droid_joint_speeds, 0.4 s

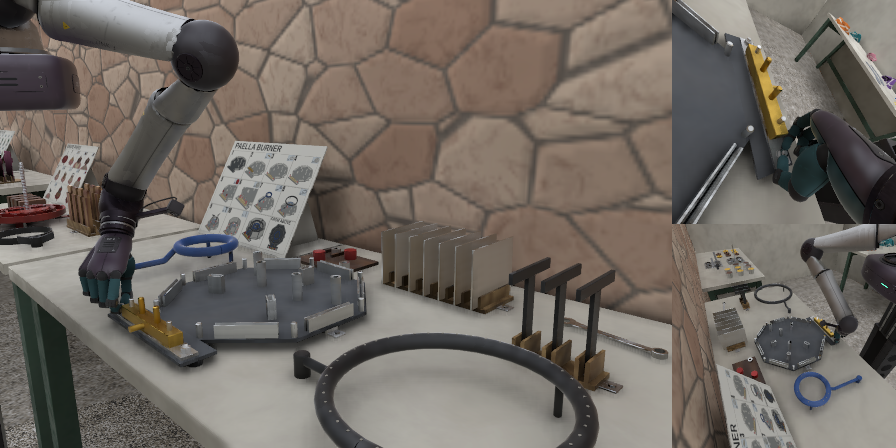R joints 35 109 26 117 60 -79 37, 181 -51 840, 0 0 -100, -42 -91 0, 2, tips 17 34 106, 20 57 108, 7 44 70, -10 40 62, -21 40 57. Torso joints 961. Base. Camera 157 -1024 1189, 41 89 -22, 91 -42 -2

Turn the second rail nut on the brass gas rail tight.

[0.92, 0.00, 0.33, -0.25, 0.78, 0.33, 0.53, 1.00, 0.000, 0.004, -0.005, 0.000, -0.005, -0.005, 0.000, 0.000, -0.010, 0.000, 0.000, -0.004, -0.001, 0.000, -0.007, 0.000, 0.000, 0.000, 0.000]
